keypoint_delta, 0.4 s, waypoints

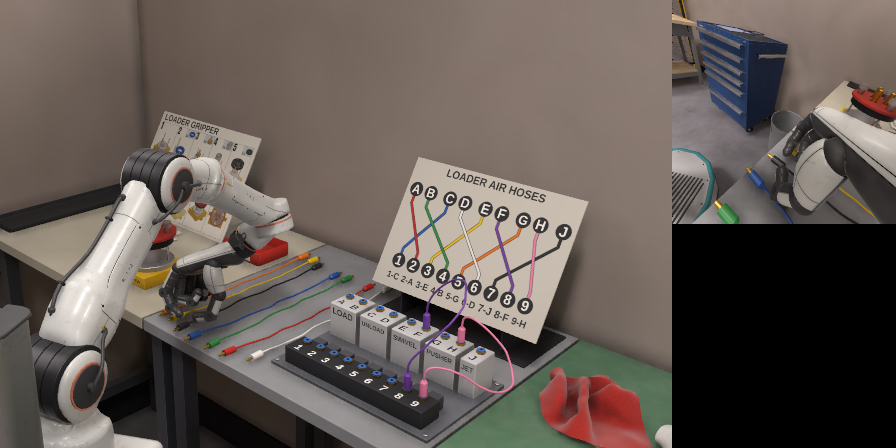R -303 874 1642, -18 93 -32, -92 -5 38, 8, tips 24 46 154, 25 88 157, 9 62 105, -14 57 93, -30 56 85. Base. Camera 890, 1 36 93, 100 -2 0

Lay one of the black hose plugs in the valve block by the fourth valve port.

R498509495498501499491500506t499500500i500500500m500501500r500501500l500500500 B500500500
